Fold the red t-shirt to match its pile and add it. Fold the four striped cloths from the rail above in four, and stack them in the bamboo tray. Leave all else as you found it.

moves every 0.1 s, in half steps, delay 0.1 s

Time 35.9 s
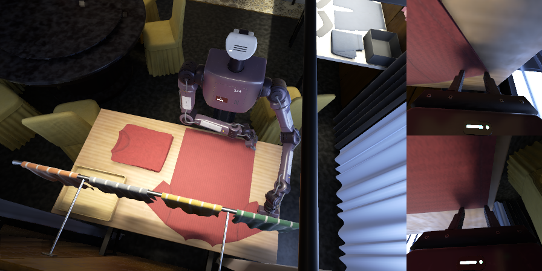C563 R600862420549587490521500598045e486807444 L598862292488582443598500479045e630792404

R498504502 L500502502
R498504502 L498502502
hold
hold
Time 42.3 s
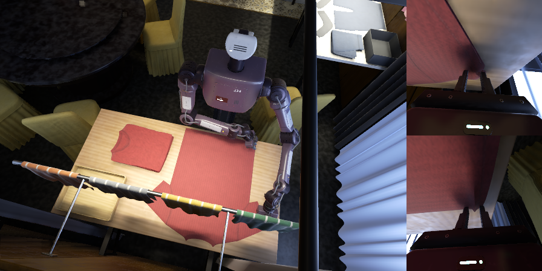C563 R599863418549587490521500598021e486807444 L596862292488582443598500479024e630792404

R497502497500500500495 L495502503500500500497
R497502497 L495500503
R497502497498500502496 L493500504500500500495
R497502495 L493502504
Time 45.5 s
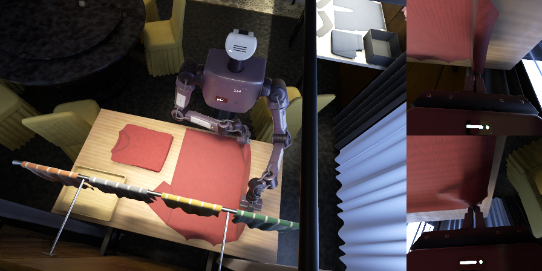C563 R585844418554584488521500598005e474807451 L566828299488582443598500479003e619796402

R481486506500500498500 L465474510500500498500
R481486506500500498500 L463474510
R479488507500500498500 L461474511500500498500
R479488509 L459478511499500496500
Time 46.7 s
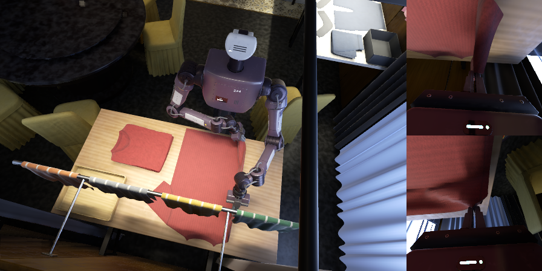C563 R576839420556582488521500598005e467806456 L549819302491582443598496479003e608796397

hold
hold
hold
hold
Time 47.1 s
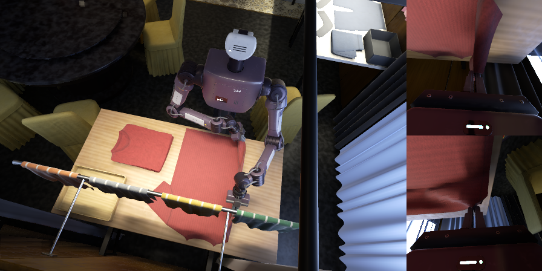C563 R576839420556582488521500598005e467806456 L549819302491582443598496479003e608796397

L500498502
hold
hold
hold
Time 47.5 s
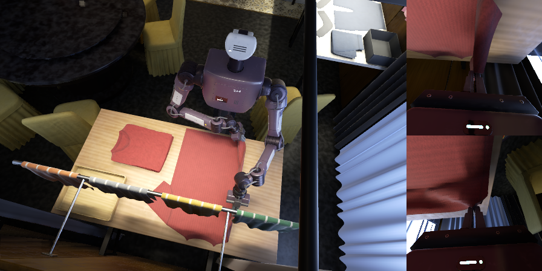C563 R576839420556582488521500598005e467806456 L549819302491582443598496479003e608796397

hold
hold
hold
hold
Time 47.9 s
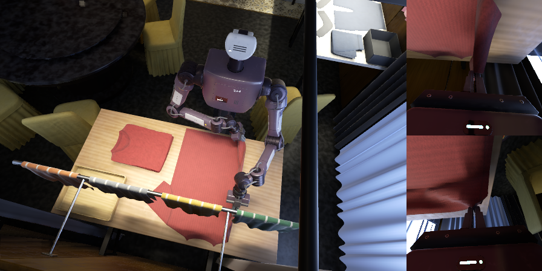C563 R576839420556582488521500598005e467806456 L549819302491582443598496479003e608796397

hold
R492502510500500498500 L482506504500500498500
R483506516 L465512508499500496500
R479508515500500498500 L457514509499500494500
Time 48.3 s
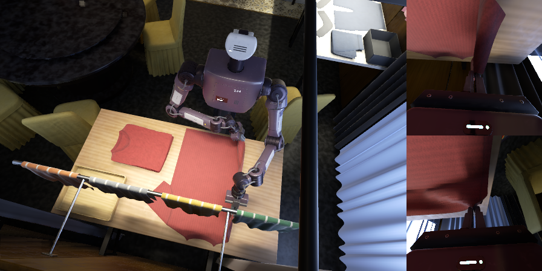C563 R575840421556582488521500598005e465806456 L547820303492582443598495479003e608795396

R478508511 L457516509499500494500
R479510507500500498500 L459520511499500496500
R481512506500500498500 L463522510499500496500
R483512508500500498500 L465524510497502495500
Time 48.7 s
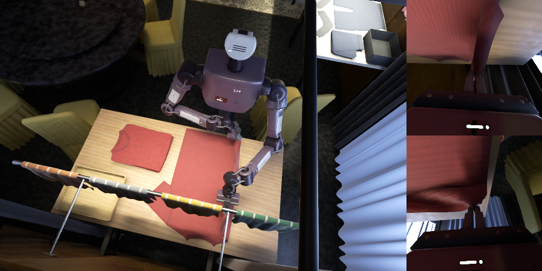C563 R570842422557581488521500598005e459804458 L537825304495582443598491480003e606793393

R485512507 L467522509497502495500
R485512507500500498500 L469524509499500494500
R483512508 L469524509499500494500
R485512505500500498500 L469524509499500494500
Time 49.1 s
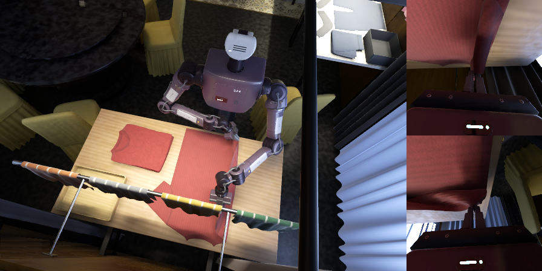C563 R567845424558580488521500598005e453801460 L530831306499581441597486479003e604790390

R485512505 L471524508499500494500
R485512507500500498500 L471524508499500494500
R485514507497500497500 L471524508499500494500
R487514507 L471522508
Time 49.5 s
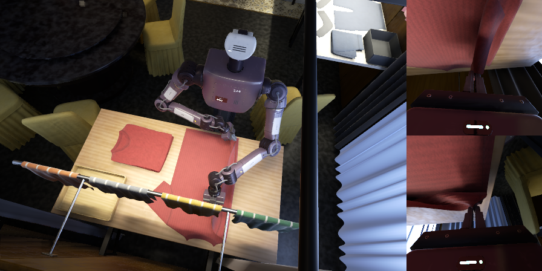C563 R563848424559579487521500598005e449799462 L523836307503580441596481480003e599788387

R487512505500500498500 L471524508499502496500
R485514505 L471526508499502494500
R485514505 L471528506497500495500
R485516505500500498500 L471530508
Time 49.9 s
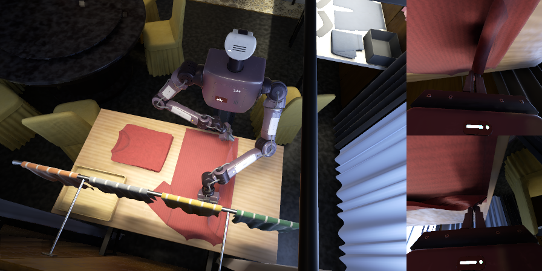C563 R560851425560579487521500598005e445797464 L517843309506580440595477479003e592786385

R487514507 L473528508500500498500
R493510506 L485518507
hold
R502500502 L500498502
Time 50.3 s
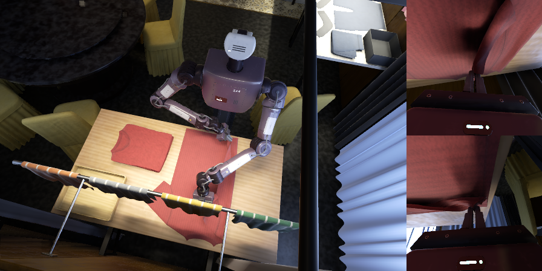C563 R557853426561578487521500598005e443795466 L512848310508579439595476480003e585785385

L502498502
hold
hold
R502500502 L502498502
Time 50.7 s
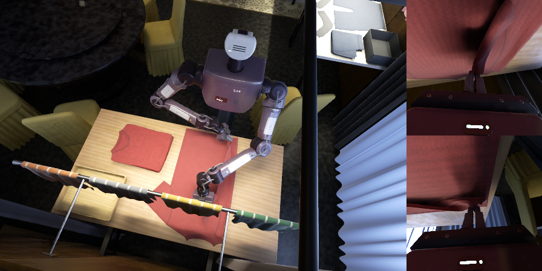C563 R557853426561578487521500598005e443795466 L512848310507579440595476480003e585785385

L504498501
hold
R502500502
hold
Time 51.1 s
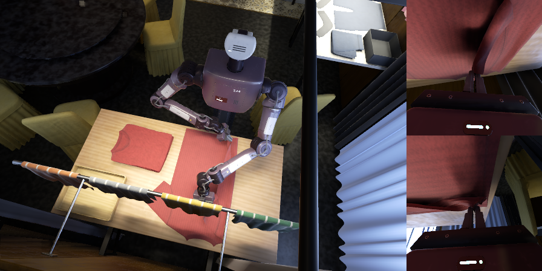C563 R557854426561578487521500598005e443795466 L512848310507579440595476480003e586785385

hold
R491496506498500492500 L495506503500500498500
R480494511497500486500 L487514505
R474496514497500484500 L483516506500500498500
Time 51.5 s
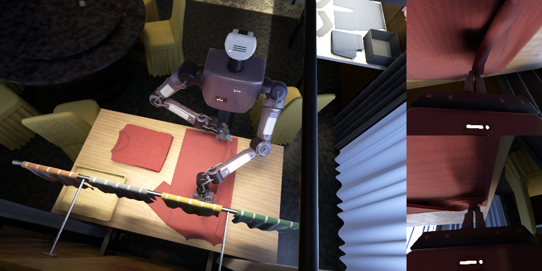C563 R556853427564575486521500598005e441794467 L511849310508579440595475480003e585785385

R476496513497500484500e466468512 L485514505499500496500
R480500513497500486500 L487516505499500496500
R482504510497500488500 L491518504499500496500
R482506512498500490500 L493518504499500494500
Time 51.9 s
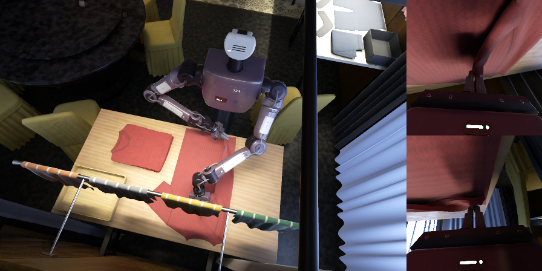C563 R551853429572568485521500598005e434787471 L507853311510579439594472480003e578784386

R484508510498500490500 L493514504497500495500
R483510508498500492500 L493512504497500495500
R485512505 L495512503499500494500
R487514505500500498500 L495512503
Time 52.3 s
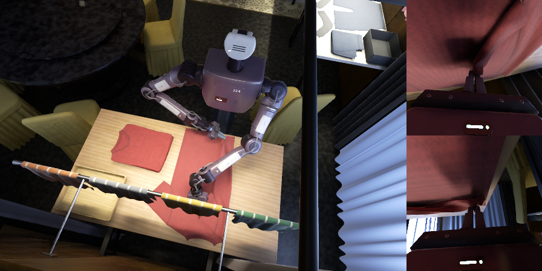C563 R546855431576563484521500598005e431783473 L505857311514577438593468481003e572782387

R491512504 L497512505499500496500
R495508503
L502500502
R502500502500500500500
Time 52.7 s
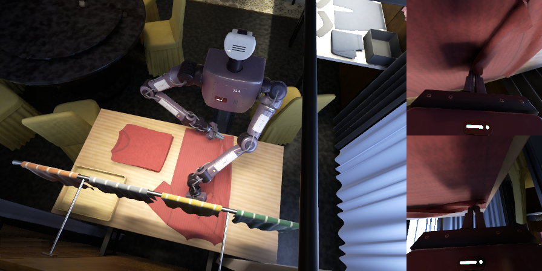C563 R544857431577562484521500598005e430782474 L504859311516577438592465481003e567781389

hold
hold
R510492500500500498500 L505496503
R520482498499500496500 L507494503
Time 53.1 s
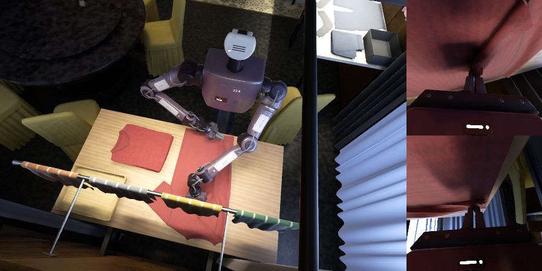C563 R544857431577562484521500598005e430782474 L504859311516577438592465481003e567781389

R523480495499500496500 L506494501
R521480495499500496500 L508494500
R520480496499500496500 L508494500
R521482495499500496500 L507496503
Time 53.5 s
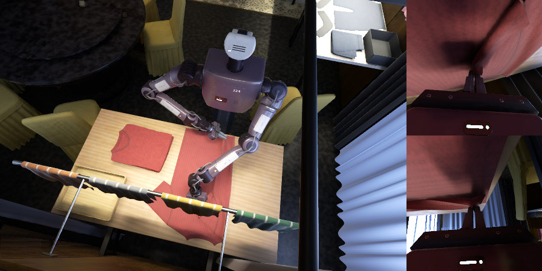C563 R549853430579559483521500598005e431783473 L505858311516577438592465481003e568781388

R521492495 L507496503
R520500498
R518504498 L508498500
R520506496 L508498500
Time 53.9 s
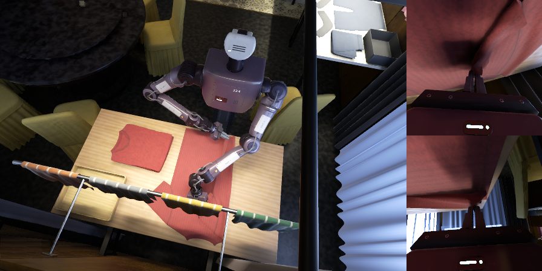C563 R553851429580558483521500598005e433786472 L506858311516577438592465481003e570782388

R520506496 L508498500
R518504498 L506498501
R510502500
hold
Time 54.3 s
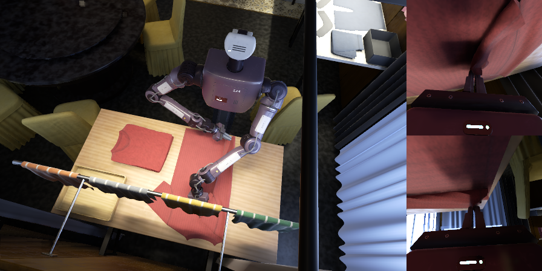C563 R557853428580558483521500598005e436789471 L507858310516577438592465481003e571782387

hold
R489494505499500494500 L500500502502500510522
R475490508497500488530 L499502504504500520500e529508494
R461494511497500488500 L492504508506500525500
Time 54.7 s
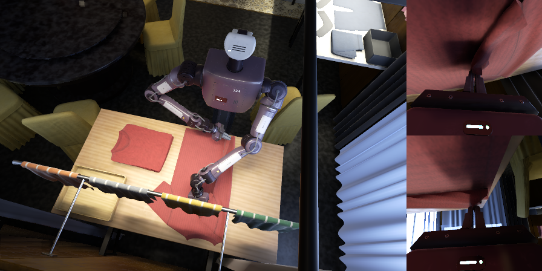C563 R554852428582555483521500598005e435788472 L507859311512578439593470480003e572783387

R455496510498500492500 L480504513506500529500
R457498509 L475504516505500521500
R463498510500500502500 L474500514501500512500
R465498510501500504500 L474498512500500510500
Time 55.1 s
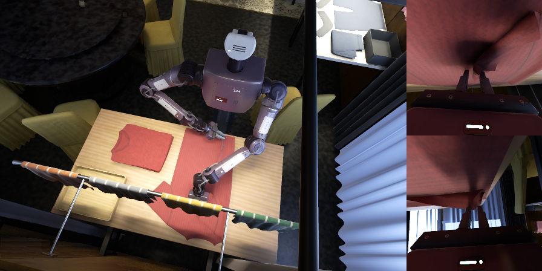C563 R545851430584551482521500598022e429781474 L502860313498581442597488480025e578785388

R463498510501500504500 L476500511502500510500
R465492510501500506500 L472498512502500510500
R465490510502500508500 L466496512502502510500
R465490510502500510500 L466496512502500508500
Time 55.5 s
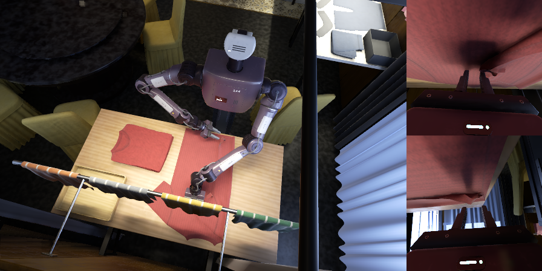C563 R536850432582555483521500598035e424774476 L495860315492582443598495479025e575786389

R465488510500500510500 L468490511502500508505
R461484507501500514500 L476474513
R456480504504500518500 L485456518498500502510
R453478502504500520500 L490450519
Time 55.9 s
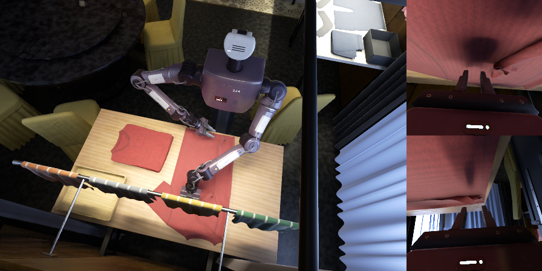C563 R527847433576563484521500598035e420765477 L488856318488582444598499479034e571785390

R458480503504500518500 L491452516
R476488501503500512500 L496470509
L501490504
L502498502
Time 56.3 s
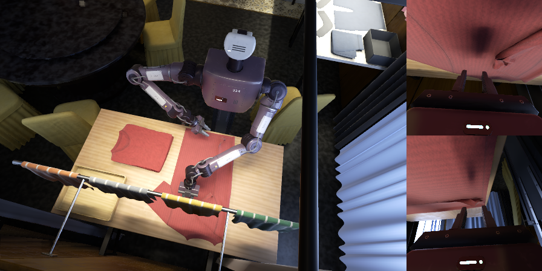C563 R519844433569571485521500598035e416755477 L486848321488582443598500479035e573786390

hold
hold
hold
R478498484500512502500 L516494519502506500500e524506497
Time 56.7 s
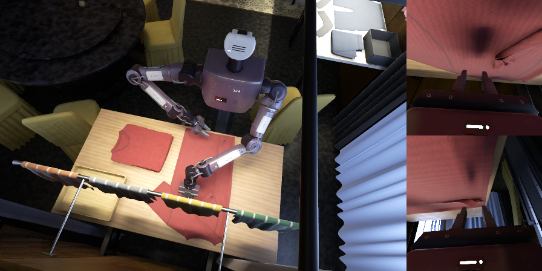C563 R520844433569571485521500598035e416755477 L486848321488582443598500479035e573786390

R456496467501524504500 L532492534504512499500
R451494464501526504500 L539492538502514500500
R453494463503526503500 L539490538502514500500
R451496462503528503500 L537490539504514499500
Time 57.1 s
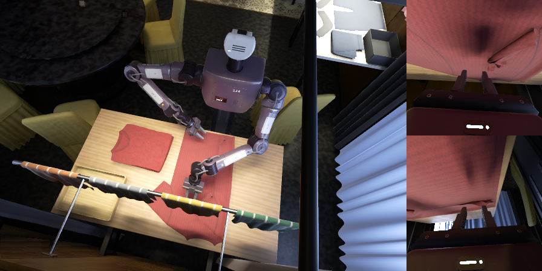C563 R510843426564573475537500593035e415749477 L493847327484582446596500471035e583790390

R448496460501528504500 L537490539504512499500
R449496462501526504500 L537490539502512500500
R449496462501526504500 L537492539502514498500
R449496462501528506500 L537492537502514498500
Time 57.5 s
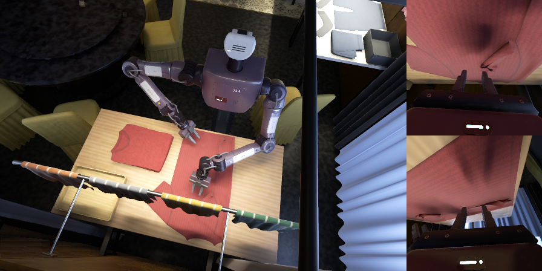C563 R498842418556575464555499583035e414742478 L501844336479584449592500461035e595794394

R449496462501528506500 L535492539504514499500
R449496454501528504500 L526494552502514500500
R445498445502530502500 L513498567500516500500e532506515
R444498441502532502500 L506500572500518500500e530504514
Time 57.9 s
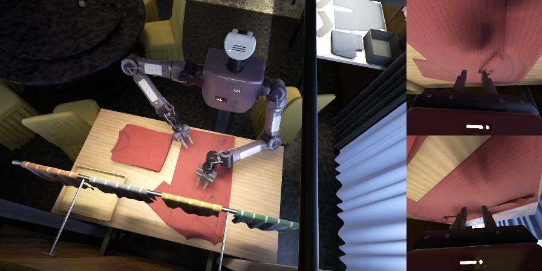C563 R486842407544577454572500569035e413738478 L507843347474585453587500451035e604798399

R444498441500532502500 L508500572500518500500e528504516
R444500441500530502500 L508500572502518500500e528502514
R446498440500530500500 L508500572500518500500e525500511
R446498440500532500500 L508500572500518500500e526498509
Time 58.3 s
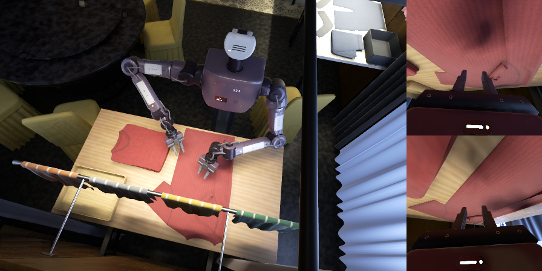C563 R473842394532578446587500550035e413739477 L508843362468585458579500439035e612798402

R444498443502532502500 L508500572500516500500
R442498443502532502500 L508500572500516500500
R444498443500530502500 L506500572500518500500
R452500441500526502500 L498502574500516500500
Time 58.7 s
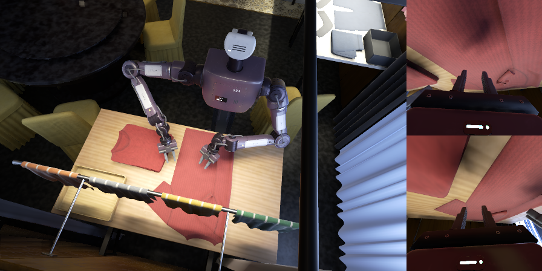C563 R460842380517578440596500527035e414743475 L509843379463585462570499429035e618797403

R459506444500522502500 L490506576500510500500
R461508443500520500500 L486506577502508500500
R463506443500520500500 L486506577500510500500
R463506443500520502500e509540467 L486506577500510502500
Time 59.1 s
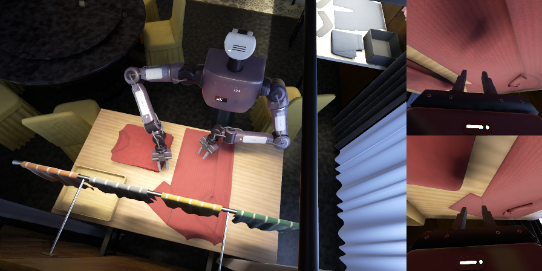C563 R450843367506579439599500510035e415752471 L507844395460585466564500423035e618796401

R462506441500518502500 L486506577500508500500
R463506443500518500500 L487506579500508500500
R463506443500520500500 L487506579500510500500
R463506443500520500500 L486506577500510500500
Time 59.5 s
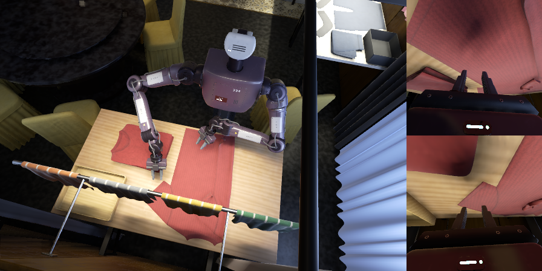C563 R441845353497579439600500495035e417761464 L503846413457585468558499419035e611793395

R465506444498520500500 L484508575500508500500
R474514448498514502500 L473518572502504500500
R484522454500506502500 L459528566
R487526458500504500500 L453530566502500498500
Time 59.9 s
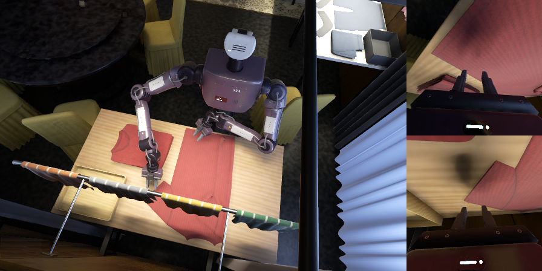C563 R434848341490579439599500483035e421770455 L498850429456585471555499416035e598794394

R487526458500504500500 L453530564502502498500
R489526457500504500500 L455530563503502497500
R491522459498504500500 L457528557
R494512475498504502500 L475516534
